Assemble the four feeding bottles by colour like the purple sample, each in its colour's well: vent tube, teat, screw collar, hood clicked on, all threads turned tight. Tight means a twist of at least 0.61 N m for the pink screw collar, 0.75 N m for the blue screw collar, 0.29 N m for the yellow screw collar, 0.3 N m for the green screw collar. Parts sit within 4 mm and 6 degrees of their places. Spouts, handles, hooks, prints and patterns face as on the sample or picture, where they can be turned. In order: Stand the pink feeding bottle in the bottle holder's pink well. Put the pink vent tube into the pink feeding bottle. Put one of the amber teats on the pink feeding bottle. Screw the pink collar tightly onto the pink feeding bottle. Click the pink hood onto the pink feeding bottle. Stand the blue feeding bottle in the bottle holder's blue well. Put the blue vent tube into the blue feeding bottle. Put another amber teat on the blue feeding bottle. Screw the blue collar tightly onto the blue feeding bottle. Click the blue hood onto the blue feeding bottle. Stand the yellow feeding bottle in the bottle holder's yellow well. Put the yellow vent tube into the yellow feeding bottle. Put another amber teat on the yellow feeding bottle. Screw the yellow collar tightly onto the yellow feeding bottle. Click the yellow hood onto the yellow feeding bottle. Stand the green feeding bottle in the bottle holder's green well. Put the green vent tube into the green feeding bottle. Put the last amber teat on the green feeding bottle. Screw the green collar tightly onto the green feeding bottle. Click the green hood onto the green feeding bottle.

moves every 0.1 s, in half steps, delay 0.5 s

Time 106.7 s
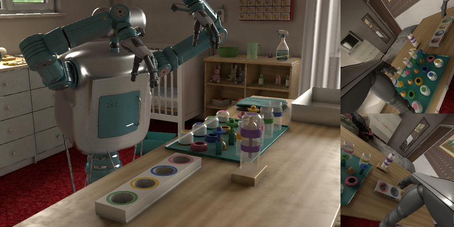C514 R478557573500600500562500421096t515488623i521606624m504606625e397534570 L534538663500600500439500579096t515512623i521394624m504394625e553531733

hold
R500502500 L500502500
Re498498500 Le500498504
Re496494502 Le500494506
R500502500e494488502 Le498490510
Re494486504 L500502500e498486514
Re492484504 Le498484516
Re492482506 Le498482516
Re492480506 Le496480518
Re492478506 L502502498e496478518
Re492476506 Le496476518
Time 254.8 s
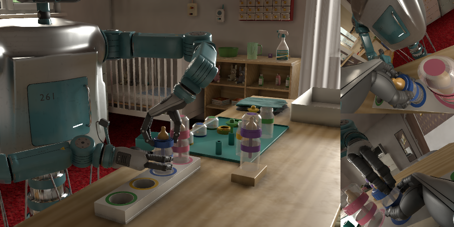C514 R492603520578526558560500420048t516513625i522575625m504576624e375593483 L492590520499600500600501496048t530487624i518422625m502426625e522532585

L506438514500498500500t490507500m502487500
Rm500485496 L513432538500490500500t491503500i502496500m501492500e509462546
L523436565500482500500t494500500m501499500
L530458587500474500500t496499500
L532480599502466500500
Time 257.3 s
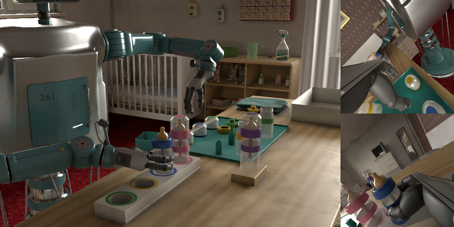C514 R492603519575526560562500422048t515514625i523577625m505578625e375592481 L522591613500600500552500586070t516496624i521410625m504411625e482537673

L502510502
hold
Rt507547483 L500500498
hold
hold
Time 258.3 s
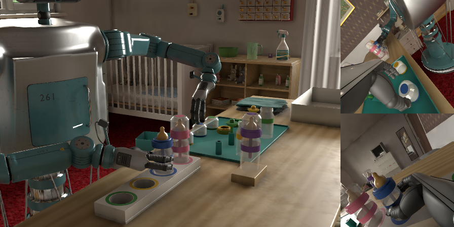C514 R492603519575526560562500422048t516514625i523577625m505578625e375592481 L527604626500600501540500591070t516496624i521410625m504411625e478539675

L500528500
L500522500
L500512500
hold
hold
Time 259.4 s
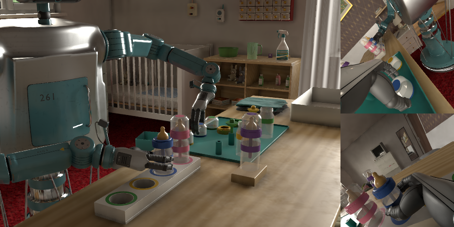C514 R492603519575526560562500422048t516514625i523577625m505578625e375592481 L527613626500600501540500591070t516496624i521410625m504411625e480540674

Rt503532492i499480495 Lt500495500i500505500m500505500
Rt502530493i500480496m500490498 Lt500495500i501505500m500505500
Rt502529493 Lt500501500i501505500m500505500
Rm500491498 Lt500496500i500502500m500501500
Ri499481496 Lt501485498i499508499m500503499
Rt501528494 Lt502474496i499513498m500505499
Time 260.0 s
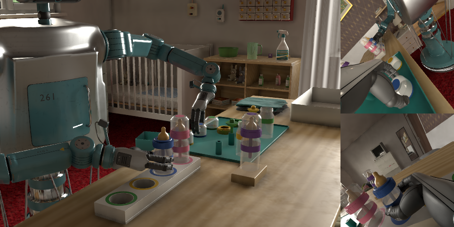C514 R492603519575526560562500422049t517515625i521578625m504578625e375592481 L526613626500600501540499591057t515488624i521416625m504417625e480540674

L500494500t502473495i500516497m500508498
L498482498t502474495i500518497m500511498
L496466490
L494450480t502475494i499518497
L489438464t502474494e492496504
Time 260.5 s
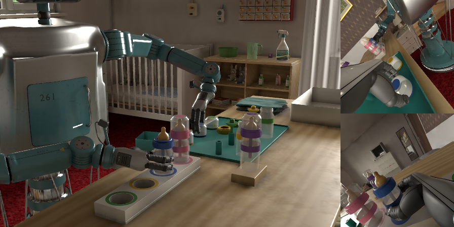C514 R492603519575526560562500422049t517515624i521578625m504578625e375592481 L526613626500600501540499591051t515486624i521421625m504420625e480540674

L481430444
L478430427
Rt501528494m501491498 L474436419
L472442415
Rt500528494 L470446411
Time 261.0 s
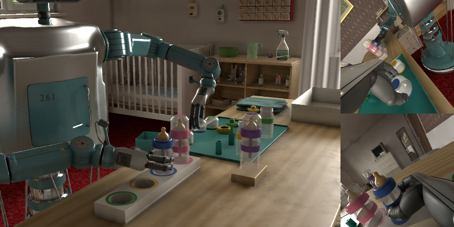C514 R492603519575526560562500422049t516514624i521578625m504578625e375592481 L526606624500600501540499591047t515483624i521422625m504422625e479539675

R498500500 L470450409e543498477
L470454409
L472456407
L470458407
R500502498 L470460407
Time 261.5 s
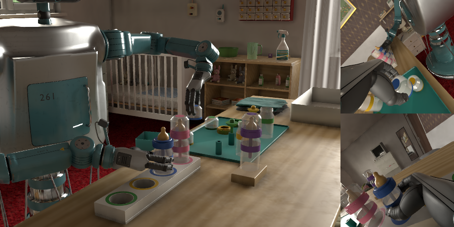C514 R492603519575526560562500422049t516514624i521578625m504578625e375592481 L520589605500600501540499591047t515483624i521422625m503422625e482537674

L470458407
L470458405
L470458405
L468460405
L468462405e554474413
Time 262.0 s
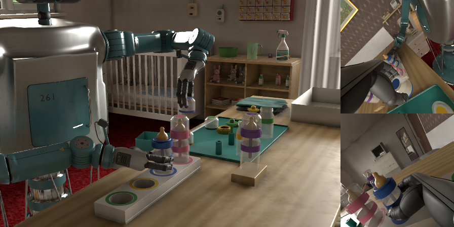C514 R492603520575526560562500422049t515514624i521578625m504578625e374592481 L512577581500600501541499591047t515483624i521422625m503422625e495534665

L468466403e548468409
L468472403e540470403
L470486401498500500500e532478403
L468500401e524482403
R498500500 L472524413e516492412
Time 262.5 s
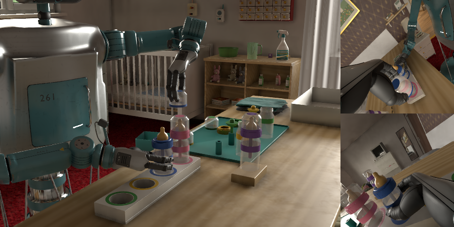C514 R492603519575525560562500422049t515514624i521578625m504578625e374592481 L504566556500600501541499591047t515483624i521422625m503422625e513530646

L480552434e510506434
L489566460
L494562484
L498548498
L500532502
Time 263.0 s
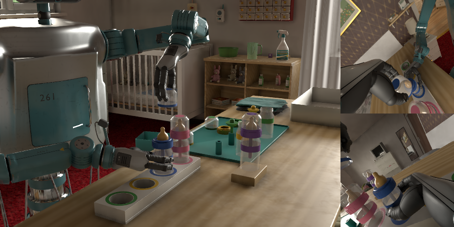C514 R492603519575526560562500422049t515514624i521578625m504578625e374592481 L495560530500600501541499591047t515483624i521422625m503422625e523523619

L500518502
hold
hold
hold
hold
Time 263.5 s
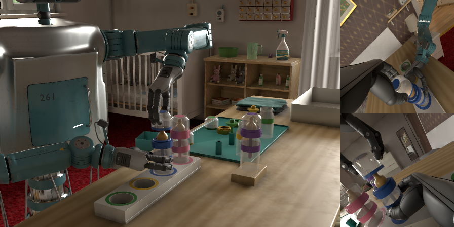C514 R492603519575526560562500422049t515514624i521578625m504578625e374592481 L492574520500600500541500591047t515483624i521422625m503421625e524526609

hold
L502510500t502461488i499526494m502514497
L502518502t503455484i499530492m502516496
L502520502t504453482i499532491m501518495
L502518502
L502516500m501519495
L500514500
L500516500
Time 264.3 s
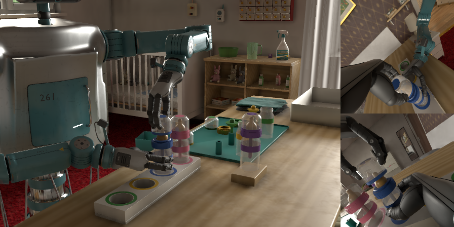C514 R492603519575526560562500422049t515514624i521578625m504578625e374592481 L492577520500600500541500591048t515484624i521422625m503421625e524528610

L500518500
L500522500
L500528500t507453482
L500532500
L500536502
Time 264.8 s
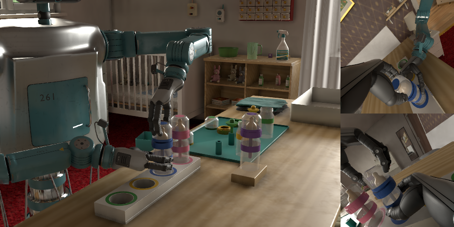C514 R492603519575526560562500422049t515514624i521578625m504578625e374592481 L492582520500600500541500591047t514484624i523422625m505421625e524530610

L502540502
L502540502
L502540502
L502540502
R502502498 L502502498500500500500
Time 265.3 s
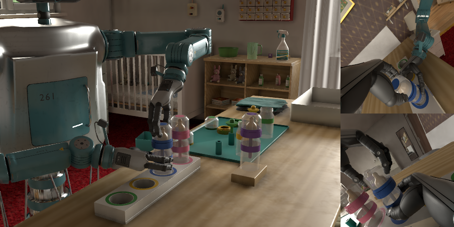C514 R492603519576526560562500422049t515515624i521578625m504578625e374592481 L492582520500600499540501591047t514485624i523423625m505422625e524530610

hold
L502506496
hold
hold
L502504500
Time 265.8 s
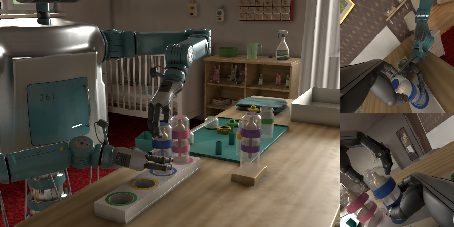C514 R492603519576526560562500422049t515515624i521578625m504579625e374592481 L492583520501600498541501591047t514486624i523424625m505423624e524531610

L502502500
L502500500
L502498498
L500496498
L500494500
L500492500
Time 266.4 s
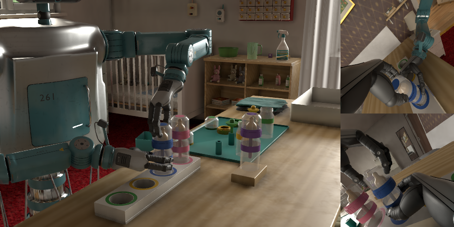C514 R492603519575526561563500422049t515514624i521578625m504578625e374592481 L492582520501600498541501591047t514486624i523424625m505423625e524531610

hold
hold
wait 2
Rt500514498i500491499m500495499 L500498500t502474495i498516497m500509498
Rt499500500i500499500m500499500 L500500500t500499500i500501500m500501500
Rt500499500i500501500m500501500 Lt500501500i500499500m500499500
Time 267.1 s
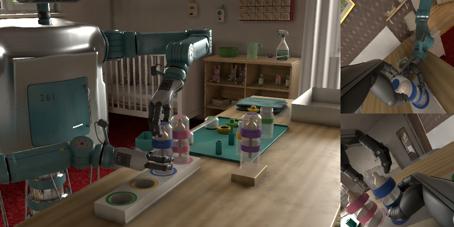C514 R492603519575525561563500422049t515514624i521578625m504578625e374592481 L492582520501600499541501591047t515485624i523424625m505422625e524530610

Rt500499500i500502500m500502500 L500498500t500501500i500498500m500498500
Rt500499500i500502500m500503500 L500484500t500501500i500498500m500498500
R498500498t499498500i500503500m500503500 L500468500t500501500i500498500m500497500
R488498490t499492500i500508500m500508500 L504450502t501507499i499492500m500492500
R474496479t499491500i500509500m500509500 L512438508t501505500m500493500
R457494465 L537440527t501503500i499496500m500497500
R445492453t500497500 L563452547t500499501i499500500e491484554
R439492441e433472460 L579478560t500498500
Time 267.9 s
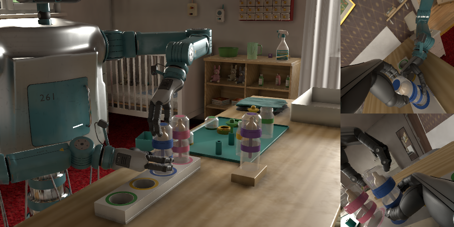C514 R492604519575526560562500422054t516512624i521581625m504581625e374592481 L492581520501600498541501591053t514489624i523421625m505420626e524530610

R439494435e431468460 L585502562502500500500
R444498429t500501500 L587520562
R448496427 L587524562
R448498427 L585528564502500500500
R452500427 L585528564
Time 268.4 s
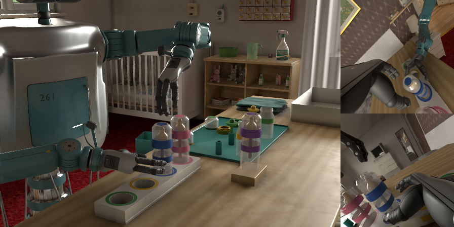C514 R483602512576526560562500422072t515503625i522590625m504590625e365590476 L500566525501600498541501591065t515493624i522414626m505414626e523526617

R461500439 L585528562
R473500457 L587528562502500500500
R487500478 L587530562
L585530562
L579530560e500498502
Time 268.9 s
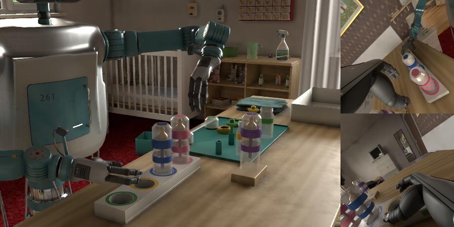C514 R468601494575526560562500422072t515503624i522590625m504590625e347582469 L522570542500600499541501591062t515492624i521415626m505414626e520530632

R500500500 L573532554
L559528541
L541526531
L526522519
L514516510
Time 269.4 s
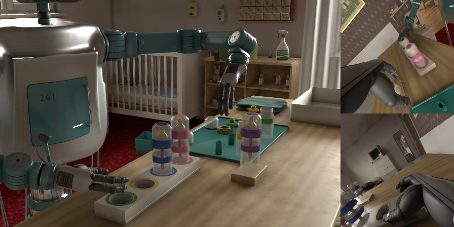C514 R462601484575526561563500422072t515503624i522590625m504590625e340578467 L545578558500600499541501591063t515492624i521415626m505414626e518532637

L506510504
hold
hold
hold
hold
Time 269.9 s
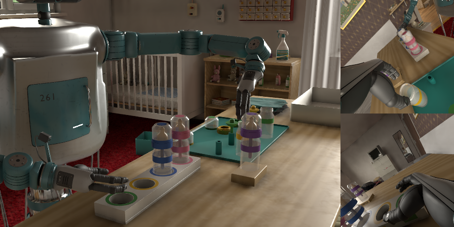C514 R462601484575526560562500422072t515503624i522590625m504590625e340578467 L559585569500600500541501591063t515492624i521415626m505414626e519533635

L498510500t500497500i500501500m499501499
L498520500502498500500t500490500i500506500m499503499
L500524500t500497500i500502500m500501500
L500522500t500501500m500501500
L500520500i500498500
L500516500
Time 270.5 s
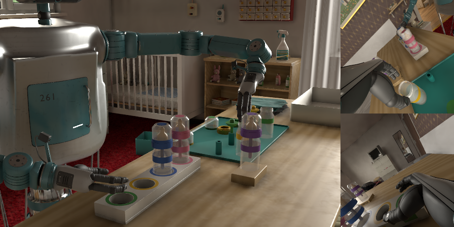C514 R462601484575526560562500422072t515503624i522590625m504590625e340578467 L560586569500600500541500591062t515492624i521415626m505414626e519533635

L500510500
hold
hold
hold
hold
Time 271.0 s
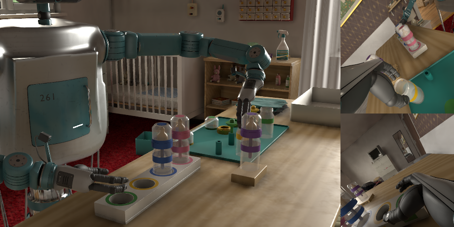C514 R462601484575526560562500422072t515503624i522590625m504590625e340578467 L559592569500600501540499592058t515489624i521417626m504416625e519535635

Lt500495500i500505500m500505500
hold
Lt500495500i500505500m500505500
Lt500496500i500505500m500505500
Lt500496500i500505500m500505500
Lt500496500i500506500m500505500
Lt500496500i500506500m500505500
Lt500501500i500501500m500505500
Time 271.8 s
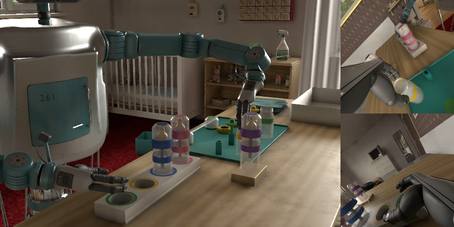C514 R462601484575526560562500422072t515503624i522590625m504590625e340578467 L559593569500600501540499592052t515487624i521420626m504419625e519535634

Lt500498500i500502500m500501500
Lt500491499i499505499
Lt501484497i499509498m500502499
Lt501488498i500507498
L500494500t501488498i500509498m500505499
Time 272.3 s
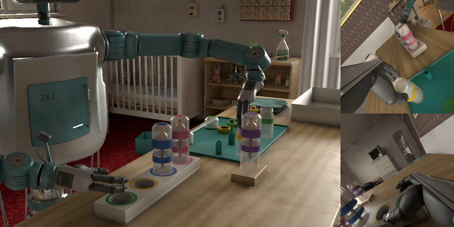C514 R462601484575526560562500422072t515503624i522590625m504590625e340578467 L559593569500600501540499592041t515483625i521427626m504426625e519535634

L500480500t501488498i500510498
L500458500
L500436500t501487498
L496416496t501486498i499510498
L488400490t501484497i499511498m500505498
L473398475t501483497i499512498
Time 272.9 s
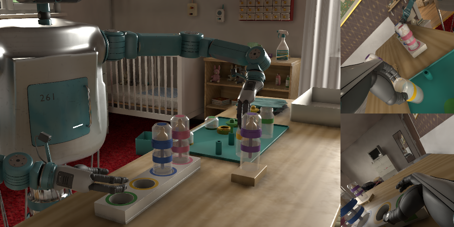C514 R462601484575526560562500422072t515503624i522590625m504590625e340578467 L559592569500600501540499592039t515481624i521428625m504427625e519535634

L455408461
L441424447e504476490
L431436438m501505499e504480486
L424450432e506482482
L420462430e506484480
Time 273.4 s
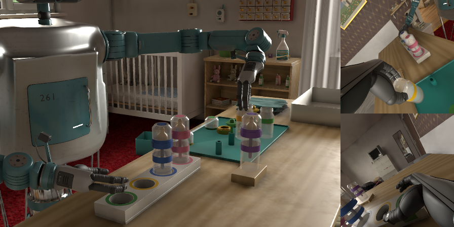C514 R462601484575526560562500422072t515503624i522590625m504590625e340578467 L558574568500600501540499592039t515482624i521428625m504427625e518531635

L418468426
L418474426
L418476426
L416478426
L416480426e509476446
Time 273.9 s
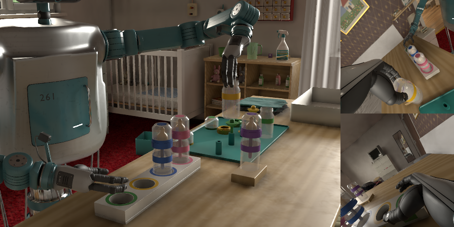C514 R462601484575526560562500422072t515503624i522590625m504590625e340578468 L542555554500600501540499592039t515482624i521428626m504427625e519526632

L416482426e507472442
L416484426e504474434
L416490426e502478428
L416496424e496474426
L416504426498502500500
